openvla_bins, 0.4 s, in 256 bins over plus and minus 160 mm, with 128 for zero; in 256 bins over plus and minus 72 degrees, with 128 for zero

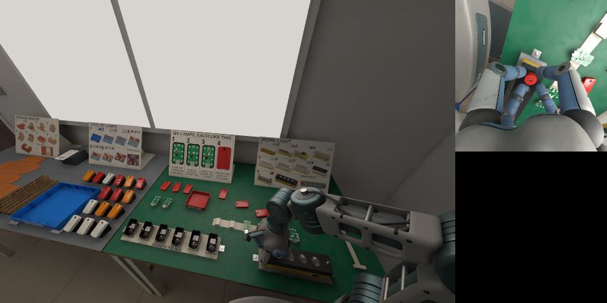R 150 359 560, -1 82 57, 51 -49 71, 34, tips 0 -27 157, 26 0 158, 0 27 158, -27 0 157. Base. Camera 711, 0 -82 -57

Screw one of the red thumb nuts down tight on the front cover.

128 128 128 128 58 79 54 128 128 128 128 128 128 128 128 128 128 128 128 128 128 128
